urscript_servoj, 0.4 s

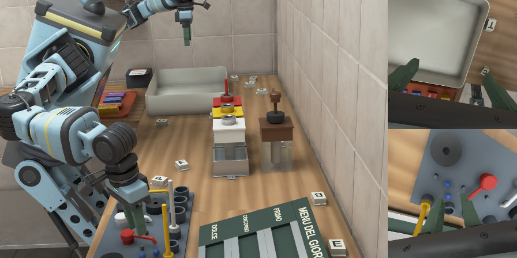R joints 147 105 -121 75 -90 84 -65, 295 -732 89, 11 9 -99, -59 81 1, 28. L joints 122 78 -72 117 104 -112 41, 383 404 291, 0 0 -100, -2 -100 0, 110. Torso joints 424. Base. Camera 481 -1792 684, -4 94 -33, 100 2 -6
servoj([2.5600, 1.8317, -2.1189, 1.3007, -1.5645, 1.4727, -1.1323]) # right
rq_move(191) # right
servoj([2.1321, 1.3617, -1.2545, 2.0424, 1.8126, -1.9494, 0.7166]) # left
rq_move(0) # left
set_torso([0.424])
set_base([0.000, 0.000, 0.0000])

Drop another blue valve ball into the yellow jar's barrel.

servoj([2.5515, 1.8095, -2.1326, 1.2496, -1.5521, 1.4499, -1.1330]) # right
set_base([0.000, 0.000, 0.0001])
